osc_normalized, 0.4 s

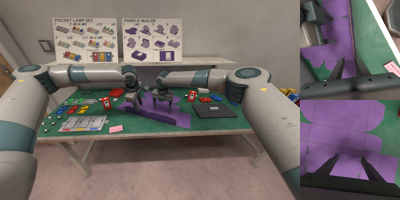R 710 39 16, 15 -3 -99, -17 -99 0, 95. L 643 189 77, 29 -5 -96, -95 15 -29, 45. Base. Camera 138 18 493, 81 16 -57, 19 -98 0

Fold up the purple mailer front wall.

[0.000, 0.000, 0.000, 0.000, 0.000, 0.000, -0.50, 0.237, -0.041, -0.171, 0.009, 0.035, -0.004, 0.31, 0.002, 0.000, -0.001]
